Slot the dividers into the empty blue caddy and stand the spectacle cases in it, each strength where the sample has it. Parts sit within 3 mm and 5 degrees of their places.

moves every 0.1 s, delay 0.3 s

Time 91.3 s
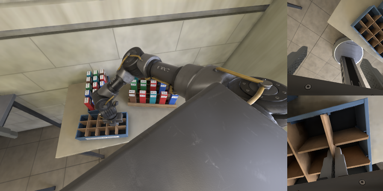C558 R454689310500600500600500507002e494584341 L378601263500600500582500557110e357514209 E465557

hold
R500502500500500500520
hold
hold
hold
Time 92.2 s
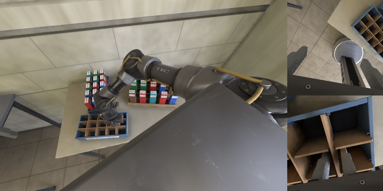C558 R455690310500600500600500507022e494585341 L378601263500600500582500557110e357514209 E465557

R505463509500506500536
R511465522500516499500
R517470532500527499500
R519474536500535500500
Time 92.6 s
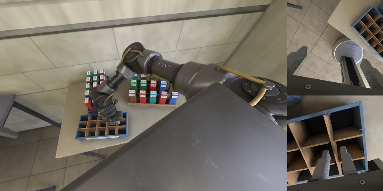C558 R455678311500600500600500506022e495575346 L378601263500600500582500557110e357514209 E465557

R519477536500540500500
R519479536500541500500
R518481536500541500500
R518483535500541500500
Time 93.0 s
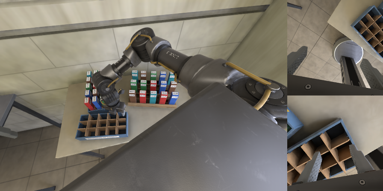C558 R463664326500600500590500457058e508568356 L378601263500600500582500557110e357514209 E465557

R518485534500540500500e526482512
R519486536501541500500e526478511
R518488536500539500500
R518492534500537500500
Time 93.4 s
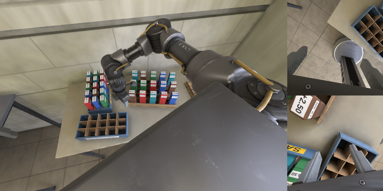C558 R471657341500600500550500413058e522562362 L378601263500600500582500557110e357514209 E465557

R516497529500528500500
R511504522500516500500
R507506513500506499500
R503504505
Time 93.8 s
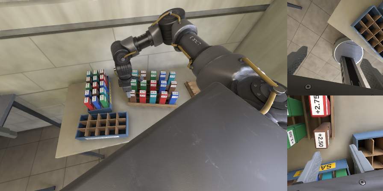C558 R477653354500600500503500400058e532559366 L378601263500600500582500557110e357514209 E465557

R500501501501500500500
hold
hold
R499508499
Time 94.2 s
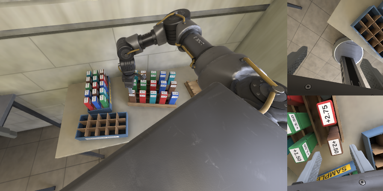C558 R480654359500600500494500400058e534560366 L378601263500600500582500557110e357514209 E465557

R498516499500500500485
R499522500
R500522501
R500520500
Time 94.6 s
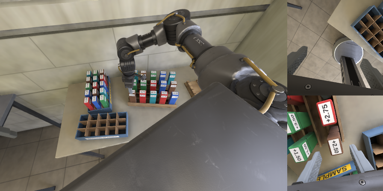C558 R479657359500600500494500400058e533562365 L378601263500600500582500557110e357514209 E465557

R500515500
R500508499
hold
hold
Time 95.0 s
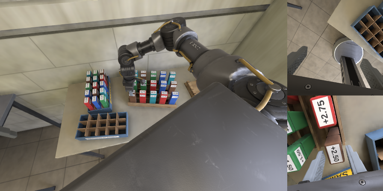C558 R479665359500600500494500400043e532567364 L378601263500600500582500557110e357514209 E465557

R501500500500500500484
hold
hold
hold
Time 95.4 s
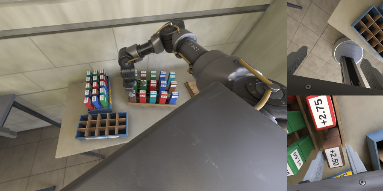C558 R479667359500600500494500400043e532568364 L378601263500600500582500557110e357514209 E465557

R500499500500500500493
hold
hold
R500500500
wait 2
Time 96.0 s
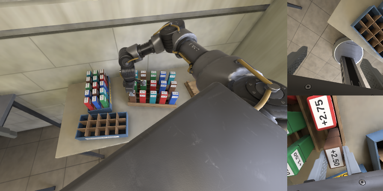C558 R479667359500600500494500400031e532568364 L378601263500600500582500557110e357514209 E465557

R500489500
R500476499
R498460499
R496449497500501500500e501464503
R487446490500508500500e489453500
R478451482500517500500e477453495
